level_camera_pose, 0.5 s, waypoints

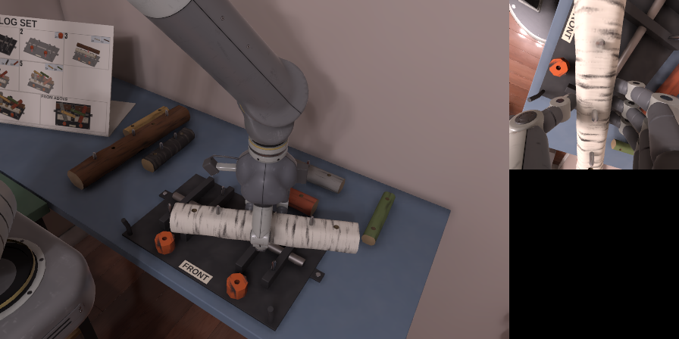R 35 529 479, 2 100 4, 13 -4 99, 50, tips 0 -38 175, 30 35 178, 0 35 178, -30 35 178. Base. Camera 640, 2 64 77, 100 -3 0
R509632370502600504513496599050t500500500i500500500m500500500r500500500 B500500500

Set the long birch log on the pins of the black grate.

R487636378502600504554496584035t500521494i500488498m500488498r500488498
